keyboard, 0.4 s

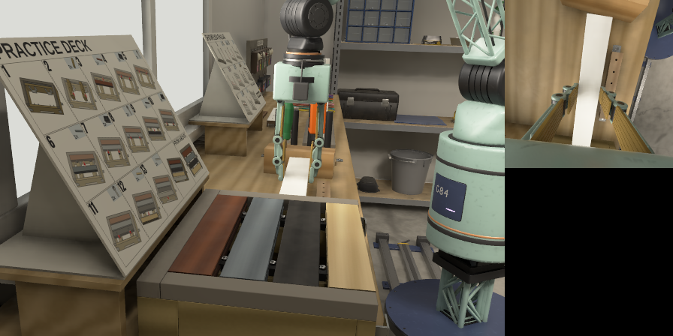R 111 311 1062, -1 100 0, 99 1 -14, 54. Base. Camera 388, 1 28 96, 100 -3 0

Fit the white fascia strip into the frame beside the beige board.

> d6 r60 s24 i2 j5 x9
